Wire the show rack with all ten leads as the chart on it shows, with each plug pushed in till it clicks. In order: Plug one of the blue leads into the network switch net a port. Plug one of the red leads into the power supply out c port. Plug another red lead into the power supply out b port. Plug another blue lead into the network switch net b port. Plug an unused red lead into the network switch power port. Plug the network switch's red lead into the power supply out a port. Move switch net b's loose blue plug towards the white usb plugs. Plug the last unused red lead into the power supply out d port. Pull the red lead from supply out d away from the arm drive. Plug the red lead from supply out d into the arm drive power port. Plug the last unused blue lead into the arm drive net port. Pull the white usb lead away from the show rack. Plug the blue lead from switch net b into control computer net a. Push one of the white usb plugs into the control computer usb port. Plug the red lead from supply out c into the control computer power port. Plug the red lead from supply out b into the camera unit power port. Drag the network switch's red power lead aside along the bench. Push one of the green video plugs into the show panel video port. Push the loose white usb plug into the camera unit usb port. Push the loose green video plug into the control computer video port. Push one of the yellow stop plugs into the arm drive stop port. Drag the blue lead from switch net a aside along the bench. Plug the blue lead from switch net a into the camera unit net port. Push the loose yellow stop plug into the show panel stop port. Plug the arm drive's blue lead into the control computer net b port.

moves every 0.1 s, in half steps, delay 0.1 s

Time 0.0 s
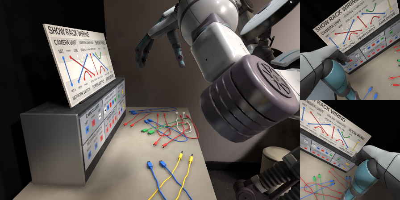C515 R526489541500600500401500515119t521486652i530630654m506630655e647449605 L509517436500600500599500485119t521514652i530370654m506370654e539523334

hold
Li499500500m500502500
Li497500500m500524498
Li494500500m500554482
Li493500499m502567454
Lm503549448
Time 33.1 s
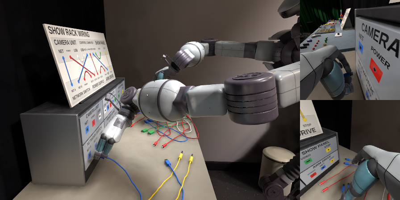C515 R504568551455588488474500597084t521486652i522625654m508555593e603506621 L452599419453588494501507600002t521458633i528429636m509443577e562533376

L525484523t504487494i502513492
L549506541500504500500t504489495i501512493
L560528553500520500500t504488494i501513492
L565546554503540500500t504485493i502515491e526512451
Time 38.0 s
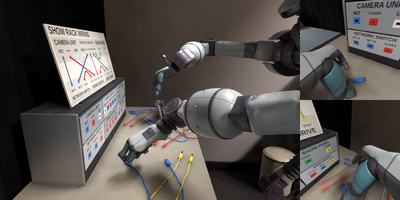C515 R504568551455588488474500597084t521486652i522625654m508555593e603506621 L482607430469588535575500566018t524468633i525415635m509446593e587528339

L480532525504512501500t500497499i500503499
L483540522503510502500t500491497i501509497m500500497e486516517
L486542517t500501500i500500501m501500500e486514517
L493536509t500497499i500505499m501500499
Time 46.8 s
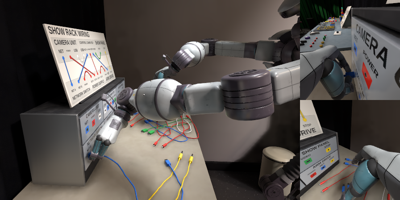C515 R505568551455588488474500597084t521486652i522625654m508555593e603506621 L448600419450587496498503600001t521458632i527429636m509444578e561532378

hold
hold
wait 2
R501492506 Lt503487494i503514492
R503482515 Lt500501500i500501500
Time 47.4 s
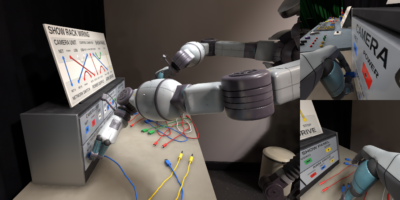C515 R504567551455588488474500597084t521486652i522625654m508555593e603506622 L448600419450587496498503600001t521458632i527429636m509444578e561531378

R504466531 Li500499500
R505452545 Lt500501500
R508434560e549476534 Lt500501500i500499500
R509424569e557468538 Lt500499500
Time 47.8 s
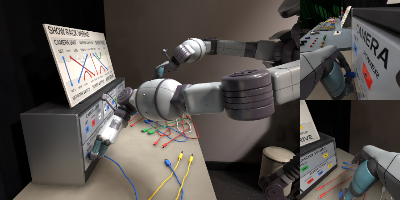C515 R506559559455588488474500597084t521486652i522625654m508555593e608505625 L448600419450587496498503600004t521460633i527427637m509444578e561531378

R512420571e557472535 L503500500t500503500i499497500
R511422570500502500500e555480531 L506496499t502507500i499491499m500501505
R508432560e545482523 L517488498498502499500t503509500i499491498m500501507
R506450548e533488516 L535488497500504497500t503501501i500498499m500500507
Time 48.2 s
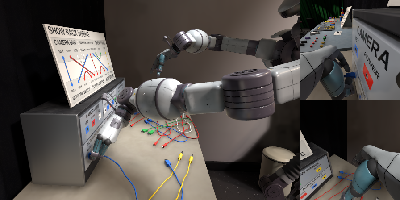C515 R508541575455588488475500597084t521486652i522625654m508555593e622498634 L450599419451587496499504600013t523466632i526420636m509445582e561531377

R504464531 L563476504501510498500t501501501i500499500m500500508
R504478518 L588468514501516498500t501503500i500497500m500500507
R502488507 L597470539500524500500t500508500i499493500m500501506e531478435
L596482566501528498500t500510502i498490500
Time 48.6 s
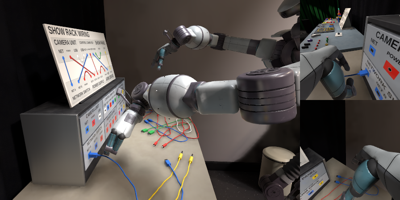C515 R509536580455588488475500597084t521486652i522625654m508555593e625497635 L464594421451587501507504600016t524468633i526418635m509445591e566529366

L584496590501530498500t499511506i498490502
L573504601500530497500t498511512i498489508e499502504
L569510603501530496500t497511515i497490513e492498514
L569510603502530497500t498509513i498493515e489502520
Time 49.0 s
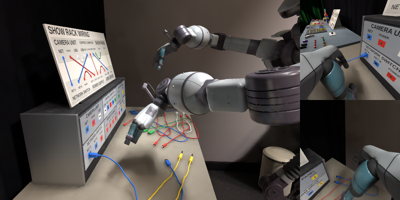C515 R508535580454588488475500597084t521486652i522625654m508555593e625497635 L483593443453587513532503595039t522483645i523402644m509446593e568527362

L570512604501530498500t500505508i499498510e486510527
L569506606501530498500t501500503i500497505e484508530
L569510603500530497500t502498501e484508530
L568508605501530498500t502500501e483508535
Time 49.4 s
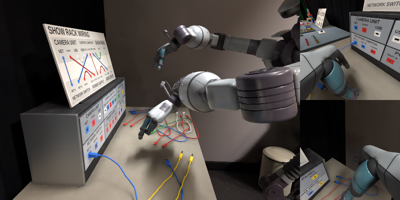C515 R509536580455588488475500597084t521486652i522625654m508555593e625497635 L497595463457587522549503587045t522487653i522398654m509446593e566529367

L566508603501530498500t501502500e481508543
L567508602501530498500t499502500e481510546
L569506603501530498500t498501500e480508551
L569508603500530497500t498500500e478506557
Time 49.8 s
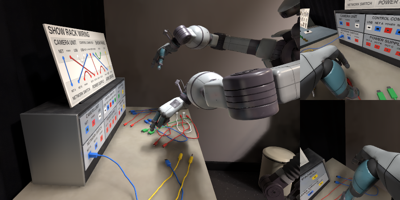C515 R509535580455588488475500597084t521486652i522625654m508555593e625497635 L514596489464588532569502572047t522489653i522396654m509446593e560531379

L566508603500530497500e480510558
L566506603501530498500e481510559
L566508603501530498500e482508565
L567508602501530498500e483508566
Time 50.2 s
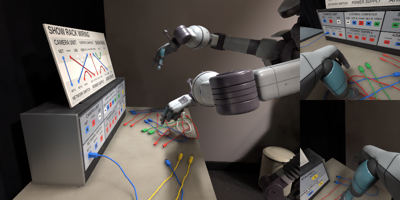C515 R509536580455588488475500597084t521486652i522625654m508555593e625497635 L527598508472588538582501557047t521489653i522396654m509446593e557533389

L569508603501530498500e485510570
L569508603501530498500e488510573
L568508605501530498500e490508577
L566506603501530498500e493508576
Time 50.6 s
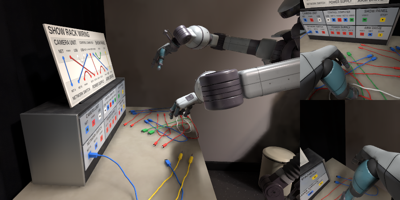C515 R509535580455588488475500597084t521486652i522625654m508555593e625497635 L542599531482588543593501537047t521488653i522396654m509446593e553534406

L566508601501530498500e496508576
L563506598501528498500e499506576
L554506583501524498500e501506567
L543504565500518500500e502506552
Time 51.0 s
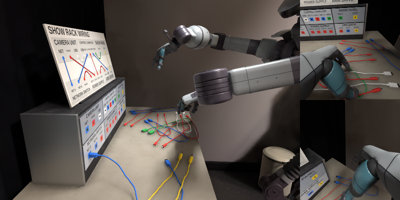C515 R509535580455588488475500597084t521486652i522625654m508555593e625497635 L557601553492588546599500517047t521488653i522396654m509446593e552536423

L529504544500512500500e503506535
L517502526e503504522
L507502511501502498500
hold
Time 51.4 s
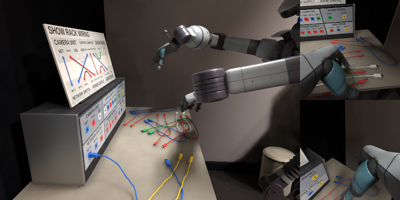C515 R509535580455588488475500597084t521486652i522625654m508555593e625497635 L563602562496589546600500510047t521488653i522396654m509446593e553537432

hold
L500500500
L502500501
L505502504
L509508507500498500500
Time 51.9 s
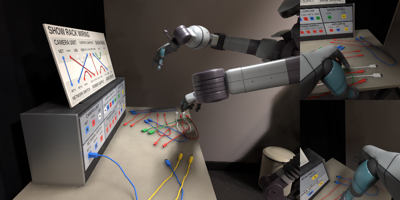C515 R509536580455588488475500597084t521486652i522625654m508555593e625497635 L563602562496588547600499510047t521488653i522396654m509446593e553537432

L514516514499492502500
L522520520499490502500
L529524525499492502500e511520547
L527528524499494502500e510518541
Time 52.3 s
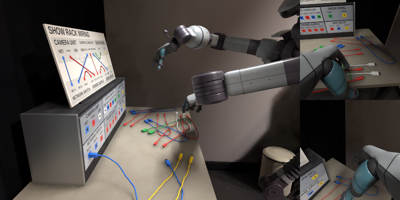C515 R509535580455588488475500597084t521486652i522625654m508555593e625497635 L566604564494589546599500514047t521488653i522396654m509446593e554540438

L520532516e509520530
L511536512e509522517
L493530509e507516508
L476518514e503506502
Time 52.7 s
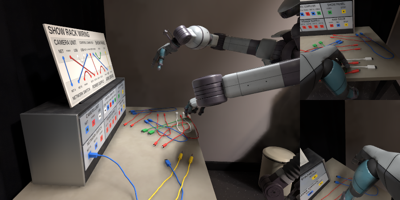C515 R509536580455588488475500597084t521486652i522625654m508555593e625497635 L570611568492589545599501517047t521488653i522396654m509446593e556545445

L464510513e498500499
L461502510e497494495
L468498505e497494495
L479496504e498494496
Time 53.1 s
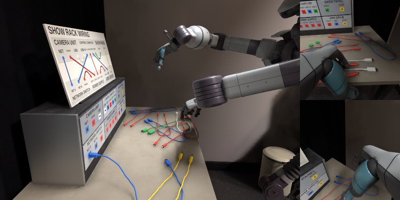C515 R509536580455588488475500597084t521486652i522625654m508555593e625497635 L564614571492589545599500517047t521488653i522396654m509446593e557545445

L490500500
hold
hold
hold
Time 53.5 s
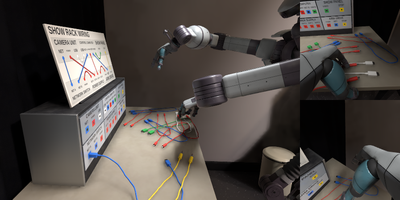C515 R509535580455588488475500597084t521486652i522625654m508555593e625497635 L561614571492589545599501516047t521488653i522396654m509446593e556544444

L500500503t500499499i500502497
L502500504t501496494i501505491
L503502505498500499500t502491486i502508486
L503504505t502490481i502508484
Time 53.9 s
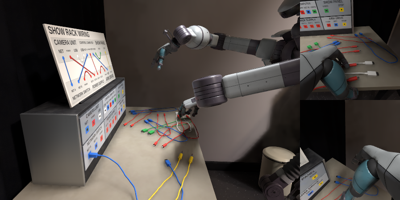C515 R509536580455588488475500597084t521486652i522625654m508555593e625497635 L561614572492589545599501517043t522487652i522400651m509446593e556545445

L503508505t502492486i502509490e504516501
L503510505t501492493i502509496e507528498
L503514502t500492498i501510499e510534497
L503516502t500491499i501506499e511532496
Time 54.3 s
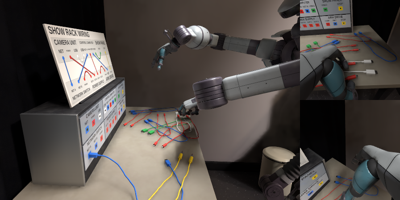C515 R509536580455588488475500597084t521486652i522625654m508555593e625497635 L562615573493589545599500516026t524475634i525411636m509446593e557548446

L500514503i501504500
L500514500t500498500i500502500
L500512500
L500510500t500499500
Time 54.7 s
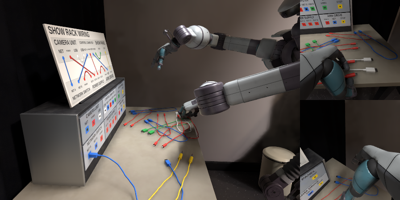C515 R509536580455588488475500597084t521486652i522625654m508555593e625497635 L562619573492589545599500516014t524466633i526418635m509446593e559553445

L502508501t500501500i500502500
L502508501500500497500t501497499i501505499m500500498
Lt500499500i500500501m500500501
Lt500497499i500502500m500500499
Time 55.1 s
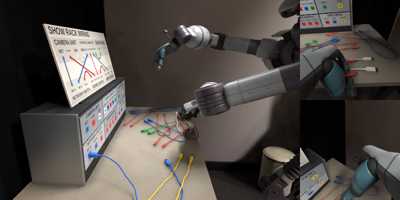C515 R509535580455588488475500597084t521486652i522625654m508555593e625497635 L562619573492589545599500517013t524466633i526420635m509446592e559553445

Lt500500501i500499501m500500501
Lt500497500
Lt500496500
hold
Lt500497500i499499501
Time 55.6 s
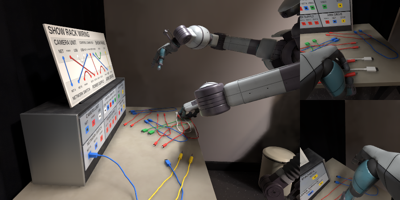C515 R509535580455588488475500597084t521486652i522625654m508555593e625497635 L562619573492589545599500517008t524462633i527420634m509446592e559553445

Lt500497500
hold
Lt500498500
Lt500498500
Lt500498500
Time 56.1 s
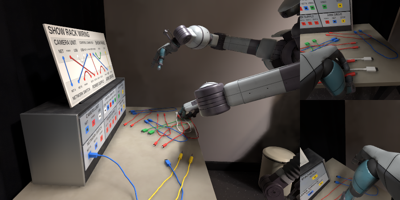C515 R509535580455588488475500597084t521486652i522625654m508555593e625497635 L562619573492589545599500517005t525459633i526420634m509446593e559553445

Lt500498500
Lt500498500
Lt500498500
Lt500498500
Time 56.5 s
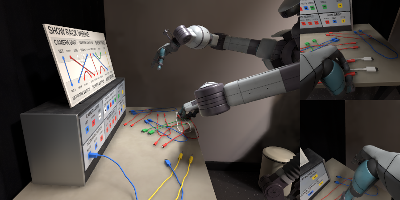C515 R509535580455588488475500597084t521486652i522625654m508555593e625497635 L562619573492589545599500517003t525456633i526420634m509446593e559553445

Lt500498500
Lt500498500
Lt500498500
Lt500498500
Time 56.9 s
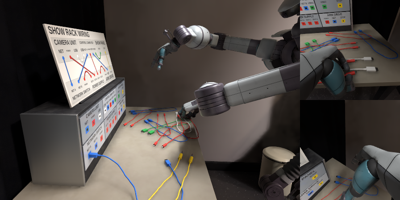C515 R509535580455588488475500597084t521486652i522625654m508555593e625497635 L562619573492589545599500517001t525454633i526420634m509446593e559553445

Lt500498500i500499501
Lt500497500
hold
Lt499498500
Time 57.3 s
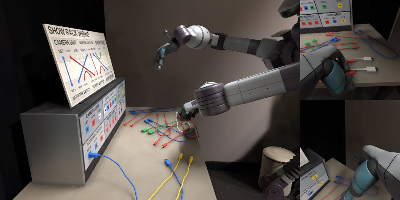C515 R509535580455588488475500597084t521486652i522625654m508555593e625497635 L562619573493589545599500517000t525452633i526419634m509446593e559553445

Lt499497500
hold
Lt500497500
Lt500497500
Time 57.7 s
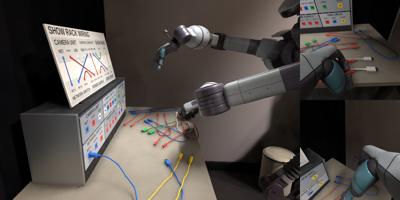C515 R509535580455588488475500597084t521486652i522625654m508555593e625497635 L562619573492589545599500517000t524449634i526419634m509446593e559553445

Lt500501499i499500500
Lt501497497i501504499m500500498
Lt501493495i501508498m500501496
Lt501492496i501509498
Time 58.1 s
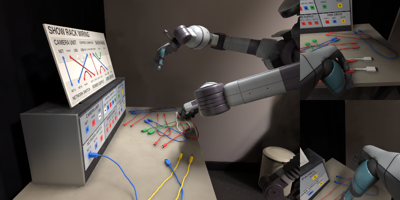C515 R509535580455588488475500597084t521486652i522625654m508555593e625497635 L562619573492589545599500517000t524448633i526420634m509446592e559553445

Lm500500496
L503506500m500500496
Lm500500496
Lm500500496
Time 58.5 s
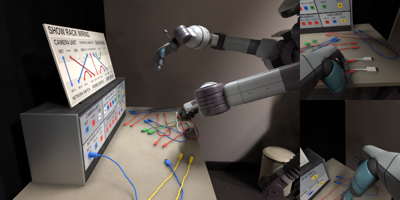C515 R509535580455588488475500597084t521486652i522625654m508555593e625497635 L562619573493589545599500517000t524447632i526421634m509446587e559553445

Lm500500496
L503502500
L503498500i501508497m500500497
L503486500
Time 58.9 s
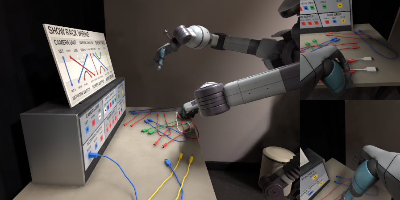C515 R509536580455588488475500597084t521486652i522625654m508555593e625497635 L562619573493589545599500516000t524447632i526421634m509446582e559553445

L498468499i501507498m500499498e493482499
L487440490t501497498i501504499m500499498e484464488
L473422476t501498499i501503499m500498498e480452471
L448430453500500500500t501497498e478452441
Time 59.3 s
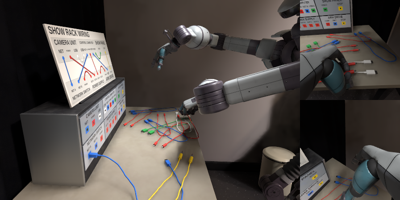C515 R509536580455588488475500597084t521486652i522625654m508555593e625497635 L561612572493589545599499517000t524447632i526422635m509445580e558550444

L424452432e480458415
L411472419t501496498i500504498e484468401
L409484418t501497499i500503499e490474400
L409488418500498500500e496478405
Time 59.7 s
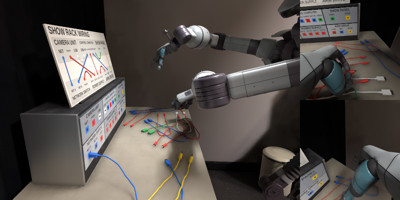C515 R509535580454588488475500597084t521486652i522625654m508555593e625497635 L546601559493589545599500517000t524447632i527422635m509444578e553540428

L409486418500492500500e500478413
L412490418500476500500e503488438
L414490419500458500500e503498464
L414490422500446500500t500496498e503500487
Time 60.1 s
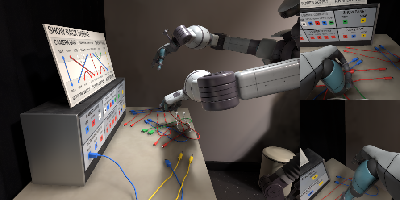C515 R509535580454588488475500597084t521486652i522625654m508555593e625497635 L524598539488589544596499529000t525447633i526422635m509444578e553537408

L414490422500440500500t501495497i501504498e501502498
L414490422499438502500t501494497i501505498e500504510
L414492422497436500500t501493496i501506497e499506517
L413490423497436500500t501492496i501507497e497504523
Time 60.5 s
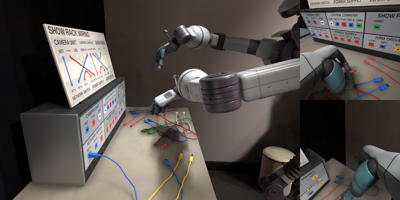C515 R509536580455588488475500597084t521486652i522625654m508555593e625497635 L507596524473589537578499562000t524447633i527422635m509444578e554537407

L412492428497438500500t501492495i501508496e496504530
L407500434497438500500e497506546
L401506445499438502500e497508562
L406518467499446502500e499510578
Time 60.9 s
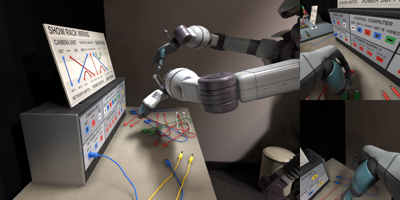C515 R509535580454588488475500597084t521486652i522625654m508555593e625497635 L487594507460589520543499590000t524447633i526422635m509444578e553538413

L417526485497456500500e502510588
L436526497496472502500e503508577
L455524502498486503500e504508557
L471514505499494504500e503504535
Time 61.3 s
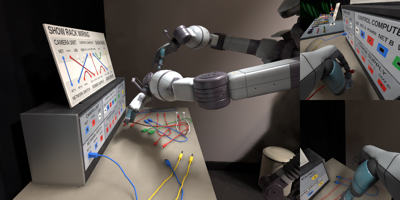C515 R508536580455588488475500597084t521486652i522625654m508555593e625497635 L468600501456590505511500599000t524447633i526422635m509444578e554540431

L482508504
L492508504
L495504503500500500500t501494497i501505498
L498502503500500500500t500497498i500503499
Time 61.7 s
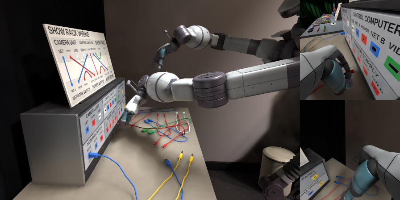C515 R509535580455588488475500597084t521486652i522625654m508555593e625497635 L464601501455589504509500600000t524447633i526422635m509444578e554541434

hold
hold
L498498503503500500500
L493496505505500497500
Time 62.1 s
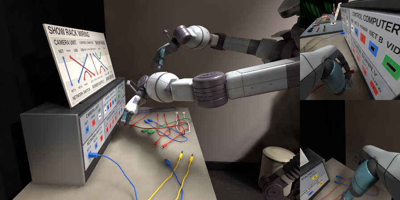C515 R509535580455588488475500597084t521486652i522625654m508555593e625497635 L463602502455589504509500600000t524447633i526422635m509444578e554541434

L488492508508500493500
L486488512511500493500
L486490512512500494500
L487494507508500496500t501496498i501504499
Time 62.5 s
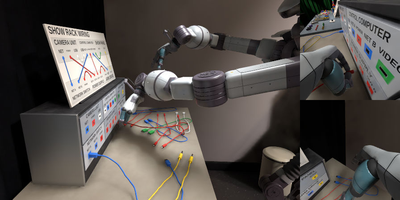C515 R509536580455588488475500597084t521486652i522625654m508555593e625497635 L461600504459591510509493599000t524447632i526422635m509444578e554540436

L488496503504502498500i501503499
L489498501
L490498500500500500500
L492500501t501497498
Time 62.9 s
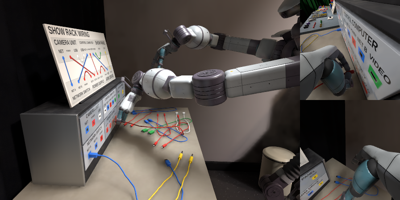C515 R509535580455588488475500597084t521486652i522625654m508555593e625497635 L459599505461591513510490599000t524447632i527422635m509444578e554539437

L494500501
L496500502
Lt501496498i500504498
Lt501495498i500505498
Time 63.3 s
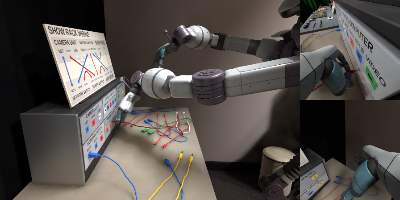C515 R509535580455588488475500597084t521486652i522625654m508555593e625497635 L458599505461591513509490599000t524447632i527421635m509444578e554539439

Lt501494497i501506497
Lt501493496i501507497
Lt502489494i502510495m500500501
Lt504482489i504518491m500501502
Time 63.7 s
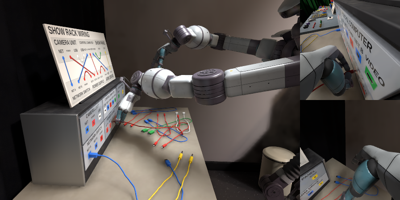C515 R509535580455588488475500597084t521486652i522625654m508555593e625497635 L457599505460591513509490599000t524447633i526422635m509444578e554539439

L497500500501500498500t505476484i505524487
L494498501500500497500i504524486m500500501
R500500500 L493498502500500497500i504525485m500499499
L490498503500500497500
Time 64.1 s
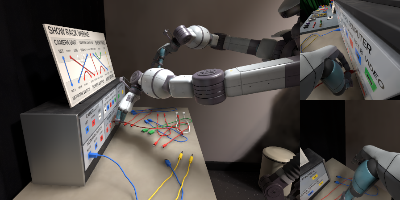C515 R509535580455588488475500597084t521486652i522625654m508555593e625497635 L457599505461591513509490599000t523446632i527421636m509445580e554539439

L486498502500500497500
L483500502
L483500502
L482500504
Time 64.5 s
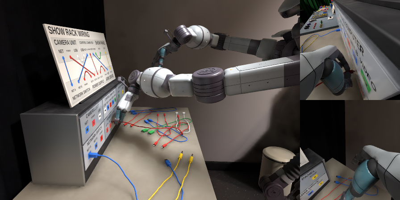C515 R509535580454588488475500597084t521486652i522625654m508555593e625497635 L456599505463592513508490599000t522445632i526421636m509444579e554538442

L479500504
L478502503
L480502502
L482500501
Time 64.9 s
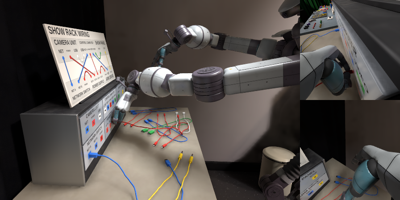C515 R509535580454588488475500597084t521486652i522625654m508555593e625497635 L454599506463592513508490599000t520445632i526421636m509444579e555538445

L497502500
hold
L497502500
hold
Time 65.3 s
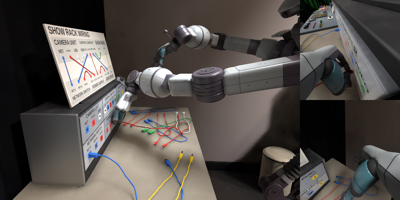C515 R509535580454588488475500597084t521486652i522625654m508555593e625497635 L454599506463592513508489599000t520445632i526421636m509444579e555538444

hold
hold
L500502500500500500500
hold
